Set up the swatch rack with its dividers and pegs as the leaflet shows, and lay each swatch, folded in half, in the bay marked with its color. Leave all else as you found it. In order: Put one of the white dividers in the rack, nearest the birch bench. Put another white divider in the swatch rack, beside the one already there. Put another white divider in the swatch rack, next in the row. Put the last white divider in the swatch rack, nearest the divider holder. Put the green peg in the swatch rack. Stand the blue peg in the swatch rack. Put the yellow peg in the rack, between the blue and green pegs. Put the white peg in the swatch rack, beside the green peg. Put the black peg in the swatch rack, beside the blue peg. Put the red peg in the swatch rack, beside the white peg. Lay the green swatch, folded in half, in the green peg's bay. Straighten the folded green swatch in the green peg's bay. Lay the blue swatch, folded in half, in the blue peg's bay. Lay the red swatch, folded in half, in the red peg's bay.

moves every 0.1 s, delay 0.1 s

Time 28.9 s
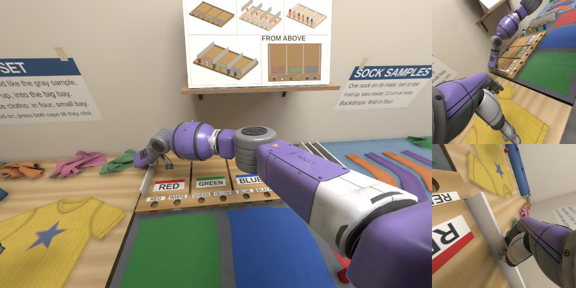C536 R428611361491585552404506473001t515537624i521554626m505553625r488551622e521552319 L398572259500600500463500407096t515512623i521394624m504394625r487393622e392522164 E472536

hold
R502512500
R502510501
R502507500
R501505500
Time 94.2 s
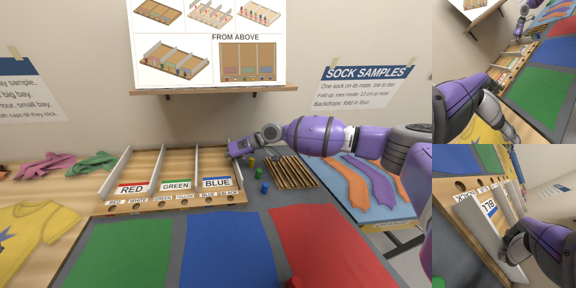C536 R525609369493587549401500487003t515538624i524555625m506555625r490543556e602544302 L403574259500600500462500407096t515512623i521394624m504394625r487393622e396523164 E472536

R501501500500500505500
R502501501500500504500
R501501500
R501501500
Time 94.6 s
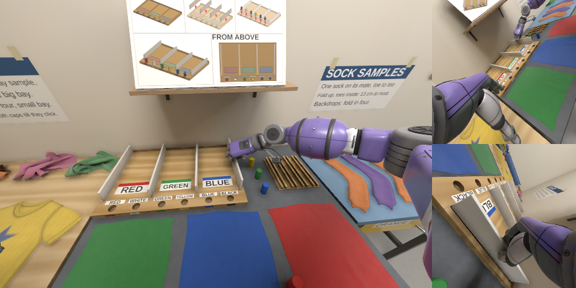C536 R525609369488586549401494488003t515538624i524555625m506555625r490543556e603545301 L403574259500600500462500407096t515512623i521394624m504394625r487393622e396523164 E472536

R501501500
hold
R501501500
hold
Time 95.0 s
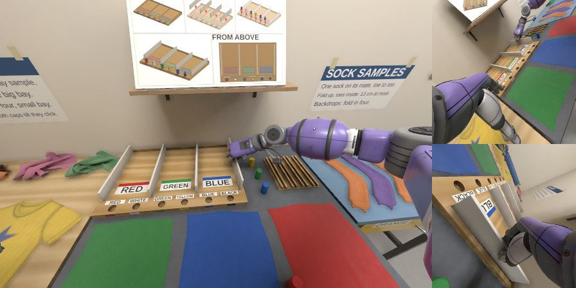C536 R525609369488586549401493488003t515538624i524555625m506555625r490543556e603545300 L403574259500600500462500407096t515512623i521394624m504394625r487393622e396523164 E472536

R501500501
R501500500500500499500
R500500500500500498500
R499501500501500497500
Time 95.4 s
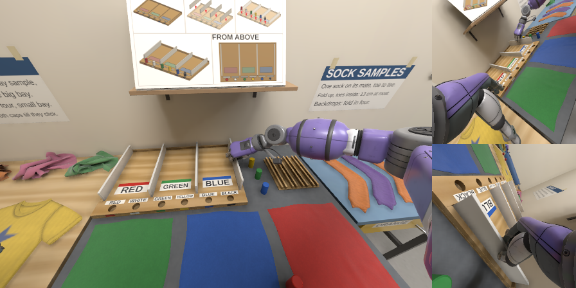C536 R526609369489586549401494488003t515538624i524556625m506555625r490543556e603545300 L403574259500600500462500407096t515512623i521394624m504394625r487393622e396523164 E472536

R499502500501500496500
R498503499500500496500
R498503499500500497500
R499503500
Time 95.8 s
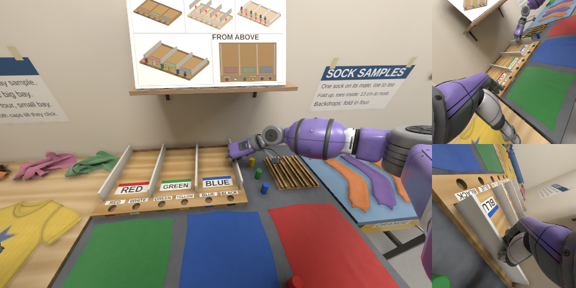C536 R525610369493586550401499488003t515538624i524556625m506555625r490543556e602545301 L403574259500600500462500407096t515512623i521394624m504394625r487393622e396523164 E472536

R499504500
R499505500
R500504500
R500504500
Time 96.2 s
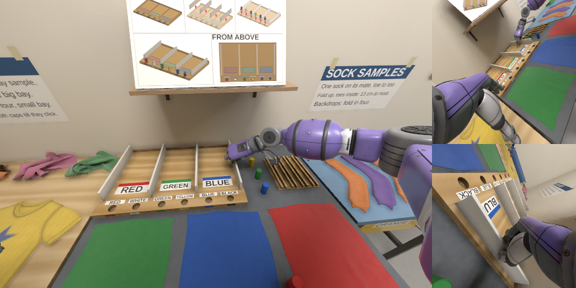C536 R525612369494586550401500488003t515538624i524556625m506555625r490543556e602546302 L403574259500600500462500407096t515512623i521394624m504394625r487393622e396523164 E472536

R500504500
R501505500
R501505500
hold
R500500500
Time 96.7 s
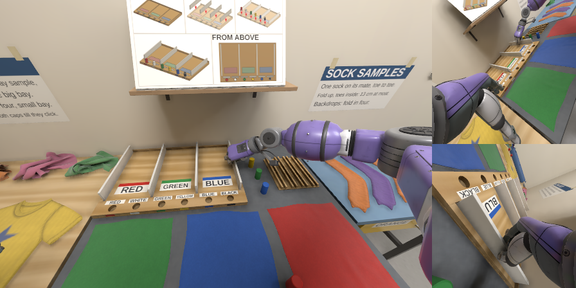C536 R525613369494586551401500488002t515538624i524555625m506555625r490543556e601546302 L403574259500600500462500407096t515512623i521394624m504394625r487393622e396523164 E472536

hold
hold
hold
hold
hold
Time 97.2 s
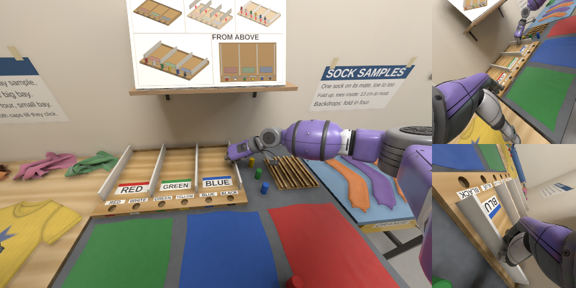C536 R525612369494586550401500488003t515538624i524555625m506555625r490543556e601546302 L403574259500600500462500407096t515512623i521394624m504394625r487393622e396523164 E472536

Rt501510497i499494498m499495498
R500500500t500501500i500499500m500499500
Rt500499500i500501500m500501500
Rt500499500i500502500m500502500
Rt500499499i500502499m500502499
Rt500498500i500503500m500503500
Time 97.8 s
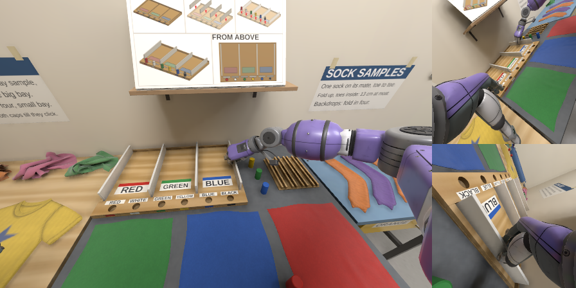C536 R525612369494586550401500488006t515535624i524557625m506557625r490543556e601546302 L403574259500600500462500407096t515512623i521394624m504394625r487393622e396523164 E472536

Rt500493500i500506500m500507500r500499503
Rt500494500r500498506
Rt500496500i500504500r500497507
Rm500502500r500498506
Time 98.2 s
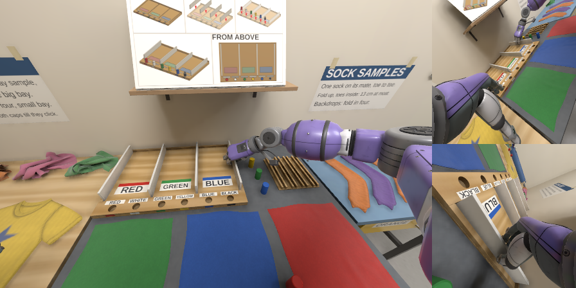C536 R525612369494586550401500488017t515530624i524562625m506563625r490542559e601546302 L403574259500600500462500407096t515512623i521394624m504394625r487393622e396523164 E472536

Rr500499504
hold
hold
R500491500t500497500i499504500m500503500r500500501
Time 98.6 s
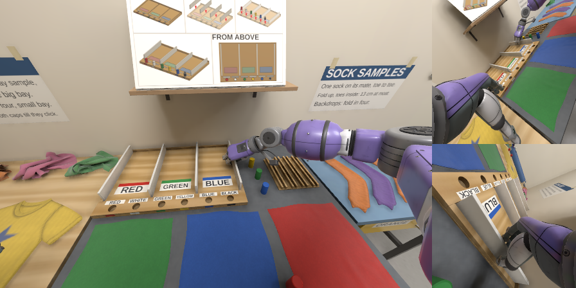C536 R525612369494586550401500488020t515529624i524564625m506565625r490540565e601546302 L403574259500600500462500407096t515512623i521394624m504394625r487393622e396523164 E472536

R501480499t500491500i499510500m500509500
R504471496498502500500t500489500i500511500m500511500
R507469491496504500500
R513479484492506501500
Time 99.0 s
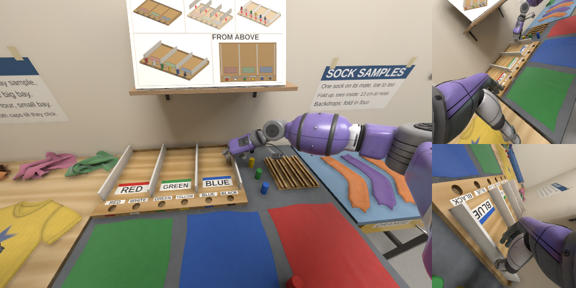C536 R526603368495587549401500490039t515520624i524574625m506574625r490540566e603543301 L403574259500600500462500407096t515512623i521394624m504394625r487393622e396523164 E472536

R519491479489509502500
R522498477488510503500
R523499476488510503500
R522499475488510502500
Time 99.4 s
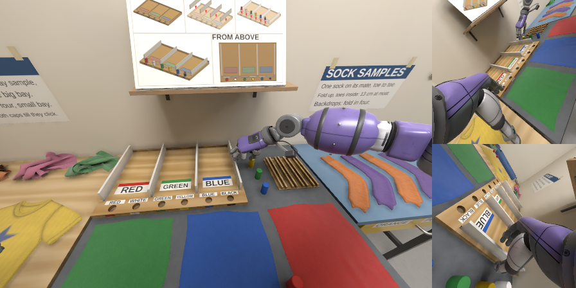C536 R534599358498594535400496503043t515518624i524576625m506576625r490540566e610539294 L403574259500600500462500407096t515512623i521394624m504394625r487393622e396523164 E472536

R522499475488510502500
R522501476488510502500
R522503476488510501500
R521508476487510500500
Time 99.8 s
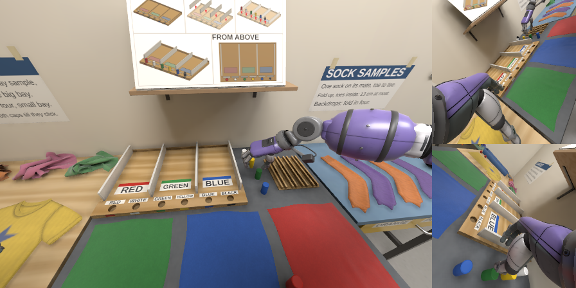C536 R544600346499598518402495520043t515518624i524576625m506576625r490540566e617536285 L403574259500600500462500407096t515512623i521394624m504394625r487393622e396523164 E472536

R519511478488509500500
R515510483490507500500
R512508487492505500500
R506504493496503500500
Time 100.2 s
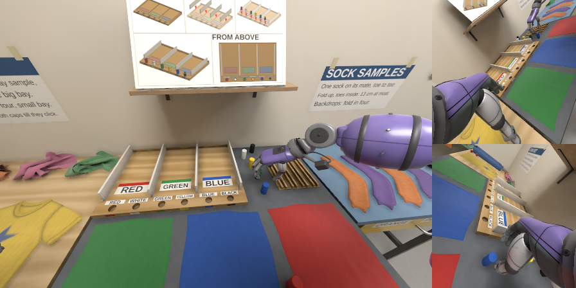C536 R552604337500600502405499532043t515518624i524576625m506576625r490540566e621533278 L403574259500600500462500407096t515512623i521394624m504394625r487393622e396523164 E472536

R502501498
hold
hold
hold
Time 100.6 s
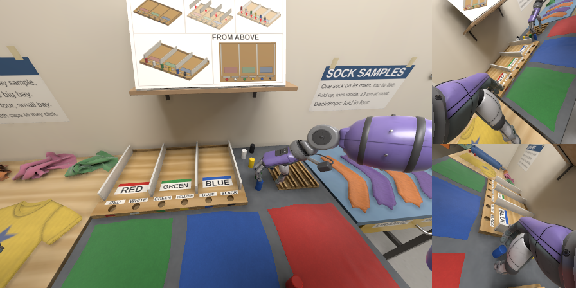C536 R553604336500600500406500534043t515518624i524576625m506576625r490540566e621532277 L403574259500600500462500407096t515512623i521394624m504394625r487393622e396523164 E472536

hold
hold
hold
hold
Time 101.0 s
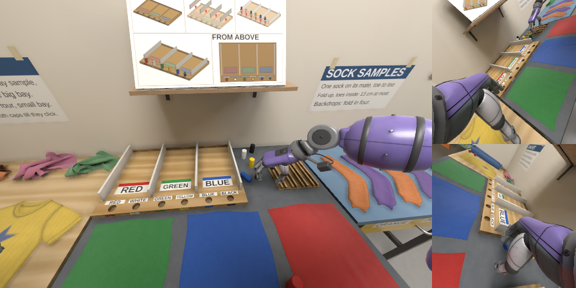C536 R553604336500600500406500534043t515518624i524576625m506576625r490540566e621532277 L403574259500600500462500407096t515512623i521394624m504394625r487393622e396523164 E472536

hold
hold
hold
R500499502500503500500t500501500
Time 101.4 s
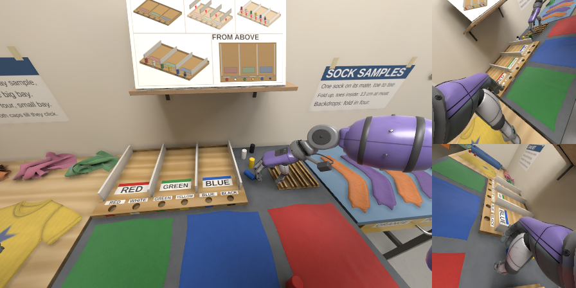C536 R553604336500600500406500534043t515518624i524576625m506576625r490540566e621532277 L403574259500600500462500407096t515512623i521394624m504394625r487393622e396523164 E472536

R500498504500505500500t500505500i499498500m500498500r500500499
R500496506500508500500t500501500i500499500r500501500
R499495508500510500500t500504500i500499500
R499495508500511500500t500498500r500500501
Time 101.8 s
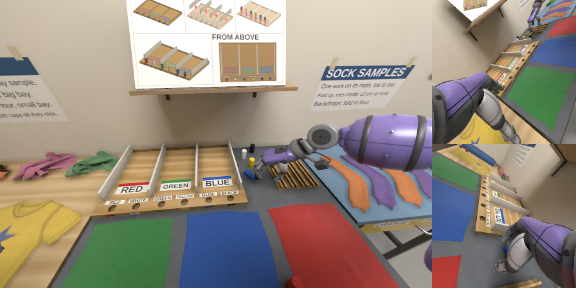C536 R553603338500600500409500542039t515520624i524575625m506575625r490540566e621532277 L403574259500600500462500407096t515512623i521394624m504394625r487393622e396523164 E472536

R499495508500512500500
R499495509500512500500t500498500e501502500
R499496510500511500500e500504501
R499498510500511500500
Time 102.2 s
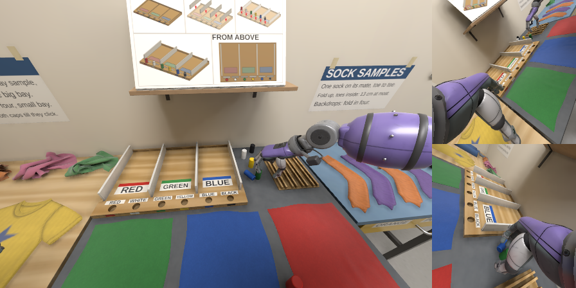C536 R552601342500600500418500558040t515519624i524575625m506574625r490540566e621532277 L403574259500600500462500407096t515512623i521394624m504394625r487393622e396523164 E472536

R499501510500512500500
R499502509501512500500
R499503510501511500500
R499503510500511500500
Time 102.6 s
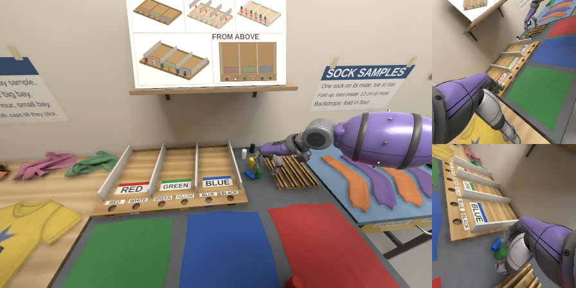C536 R552601346500600500430500571040t515519624i524575625m506574625r490540566e620533279 L403574259500600500462500407096t515512623i521394624m504394625r487393622e396523164 E472536

R499503510500511500500
R499502510500512500500
R499502509500511500500
R499503510500511500500
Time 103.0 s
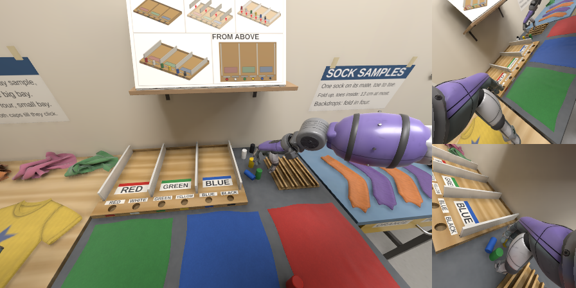C536 R551602350500600500443500582040t515519624i524575625m506574625r490540566e619534281 L403574259500600500462500407096t515512623i521394624m504394625r487393622e396523164 E472536

R499503510501511499500
R499502508501509500500
R499501505500507500500
hold
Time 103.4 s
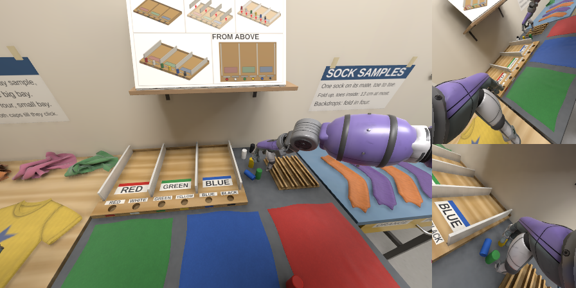C536 R551603354500600500456500590040t515519624i524575625m506574625r490540566e617536284 L403574259500600500462500407096t515512623i521394624m504394625r487393622e396523164 E472536

R500500501
hold
R500500500
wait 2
R500502500
R500504500
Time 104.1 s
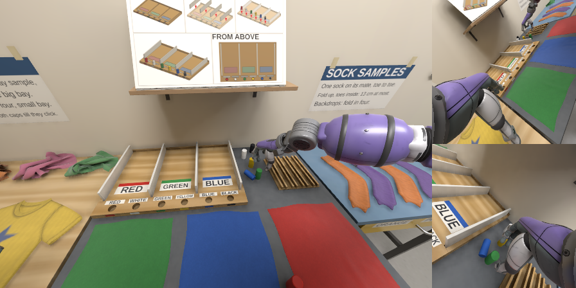C536 R551603355500600500457500590040t515519624i524575625m506574625r490540566e617536285 L403574259500600500462500407096t515512623i521394624m504394625r487393622e396523164 E472536

R500505500
R500506500
R500506499
R500505499
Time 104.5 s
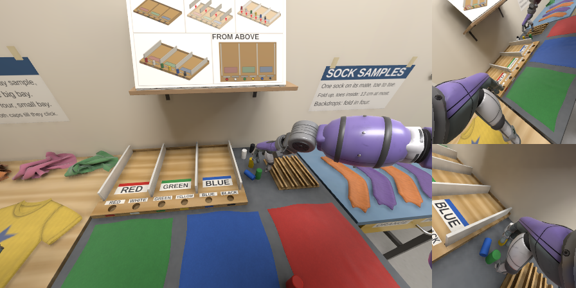C536 R551605355500600500457500590040t515519624i524575625m506574625r490540566e616536285 L403574259500600500462500407096t515512623i521394624m504394625r487393622e396523164 E472536

R500505500
R500506500
R500507500
R500506500
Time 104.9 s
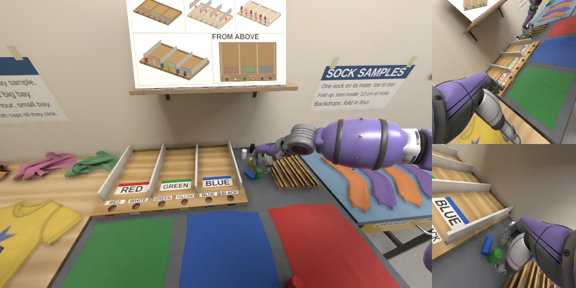C536 R551608354500600500457500590040t515519624i524575625m506574625r490540566e616537286 L403574259500600500462500407096t515512623i521394624m504394625r487393622e396523164 E472536

R500505500
R500505499
R500506499
R500506500
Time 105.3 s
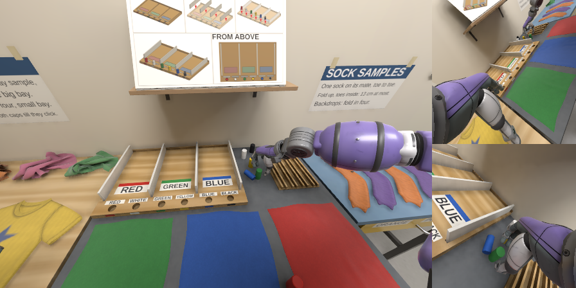C536 R551610354500600500457500590040t515519624i524575625m506574625r490540566e616537286 L403574259500600500462500407096t515512623i521394624m504394625r487393622e396523164 E472536

R500506500
R499506500
R499504500
R500502500
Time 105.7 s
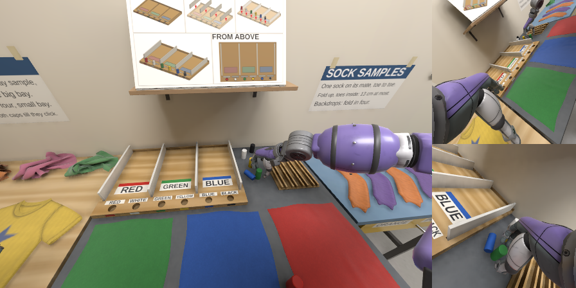C536 R551613354500600500457500590040t515519624i524575625m506574625r490540566e615538287 L403574259500600500462500407096t515512623i521394624m504394625r487393622e396523164 E472536

hold
hold
Rt500501500m500499500
Rt500504500i500496500m500495500
hold
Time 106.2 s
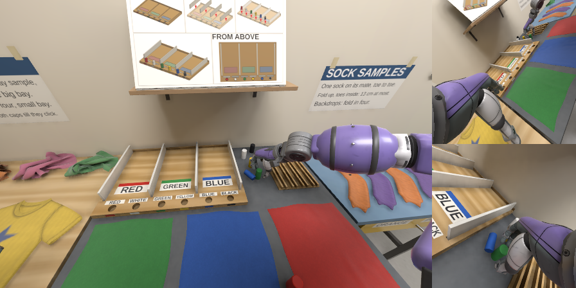C536 R551614354500600500457500590040t515519624i524574625m506574625r490540566e615538287 L403574259500600500462500407096t515512623i521394624m504394625r487393622e396523164 E472536

Rt500504500i500496500m500495500
Rt500503500i500496500m500495500
Rt500503500m500495500
Rt500503500i500496500m500495500
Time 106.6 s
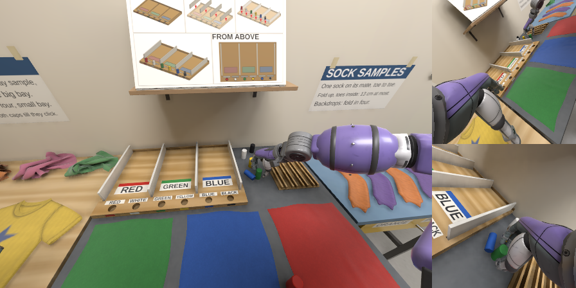C536 R551613354500600500457500590029t515524624i524569625m506567625r490540566e615538287 L403574259500600500462500407096t515512623i521394624m504394625r487393622e396523164 E472536

Rt500504500i500496500m500495500
Rt500504500m500495500
Rt500504500i500496500m500495500
Rt500504500i500496500m500498500
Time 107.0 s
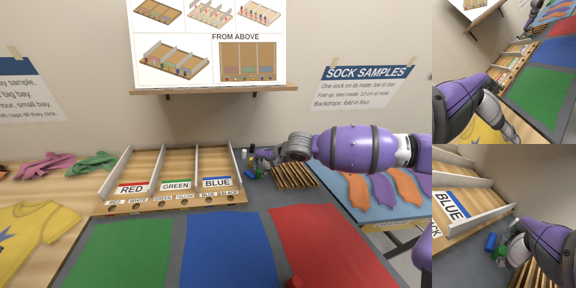C536 R551613354500600500457500590020t515528624i524565625m506561625r490540566e615538287 L403574259500600500462500407096t515512623i521394624m504394625r487393622e396523164 E472536

Rt500499500m500500499
Rt500502499i499500500m500498499
Rt501509498i499498499m500494498r500500498
Rt501514497i499496499m500493498r500500497
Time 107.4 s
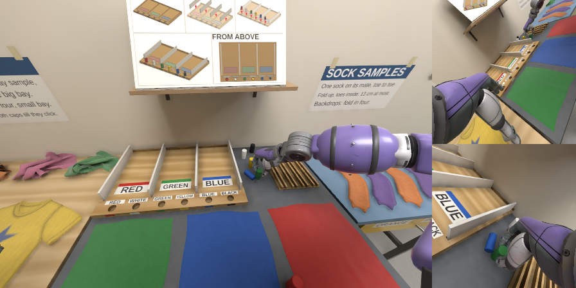C536 R551613354500600500457500590019t515528624i524563625m506561625r490540566e615538287 L403574259500600500462500407096t515512623i521394624m504394625r487393622e396523164 E472536

Rt501513497r500500497
Ri499494498m500493497r500500497
Rt500512497r500500497
Rr500500497
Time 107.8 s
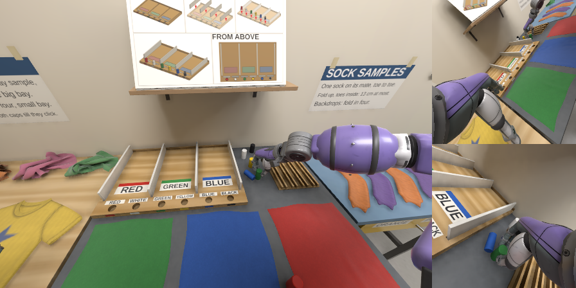C536 R551613354500600500457500590017t516530624i523563625m507560625r490540562e615538287 L403574259500600500462500407096t515512623i521394624m504394625r487393622e396523164 E472536

Rt500513496r500500497
Rm499492497r500501497
Rt501514496i499494498r500501497
R500493500
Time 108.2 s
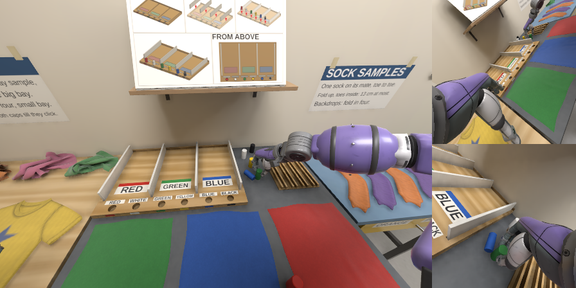C536 R551613354500600500457500590016t515530624i523563625m507560625r490541559e615538287 L403574259500600500462500407096t515512623i521394624m504394625r487393622e396523164 E472536

R500485499t501515496i499493498r500501498
R499476495500499500500
R498471490500497500500r500501499
R496477480500494500500m500491496r500501499
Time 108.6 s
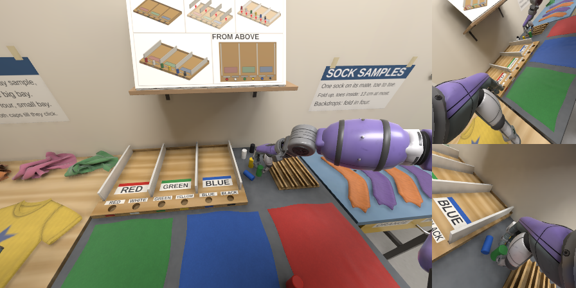C536 R550606353500600500456500590016t515530624i523563625m506560626r490542556e617537285 L403574259500600500462500407096t515512623i521394624m504394625r487393622e396523164 E472536

R494487469500490500500t501516495i499492498
R492493464500489500500
R491495464500489500500m499491496e508494484
R487496467499488500500e505498489
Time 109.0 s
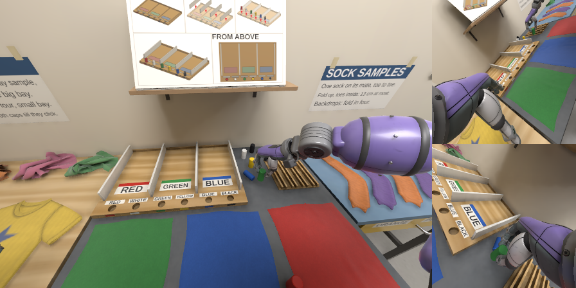C536 R548600340500600501444500583016t515530624i524562625m507560625r490543555e620532278 L403574259500600500462500407096t515512623i521394624m504394625r487393622e396523164 E472536

R480497470499488500500
R473499479500490500500
R466500487500492501500
R463500491499492501500
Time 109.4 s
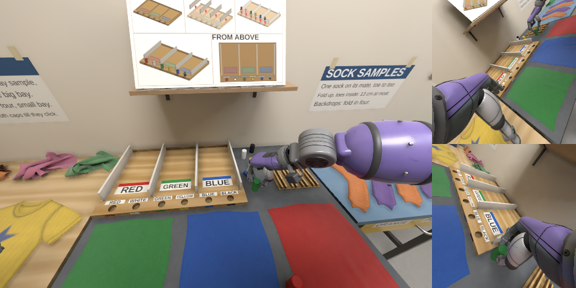C536 R538599328500600501431499573016t515530624i524563625m506559625r490543555e621532277 L403574259500600500462500407096t515512623i521394624m504394625r487393622e396523164 E472536

R462500491499492500500
R462500491500492500500
R463500492500493500500
R464500492500493500500
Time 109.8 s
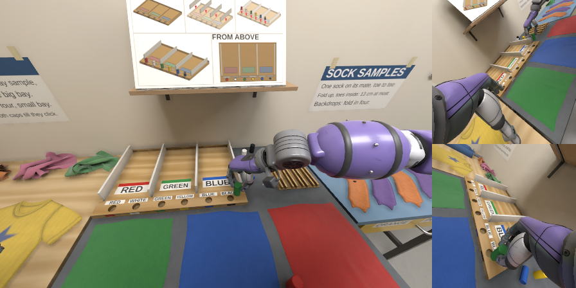C536 R521599325500600500423500564016t515530624i524563625m506559625r490543555e614538289 L403574259500600500462500407096t515512623i521394624m504394625r487393622e396523164 E472536

R463500493500493500500
R462501495500494500500e470511528
R463501497500495500500e469508526
R461501497500495501500e465508525
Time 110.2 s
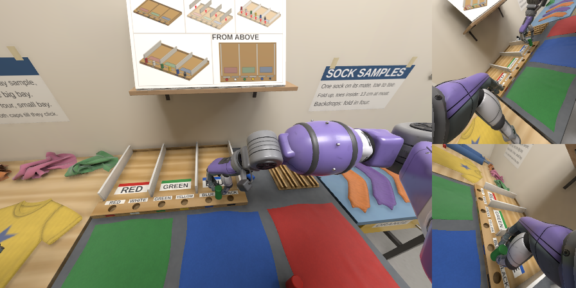C536 R505599322500600500417500556016t515530624i524563625m506559625r490543555e602544302 L403574259500600500462500407096t515512623i521394624m504394625r487393622e396523164 E472536

R463502498500496501500e467510521
R462502498501496500500
R463502499501496500500
R462502499500496500500
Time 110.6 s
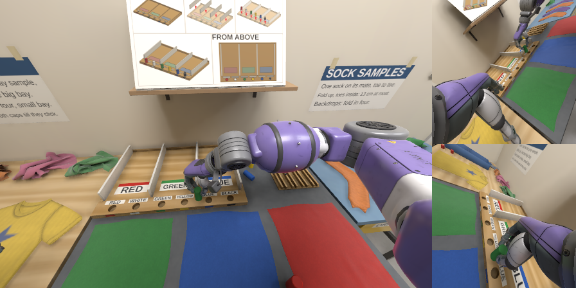C536 R488600321500600500414500551016t515530624i524563625m506559625r490543555e587548312 L403574259500600500462500407096t515512623i521394624m504394625r487393622e396523164 E472536

R461501498500496500500
R462501498500496501500
R463502499500496501500e464503509
R464505499500497500500e465503507
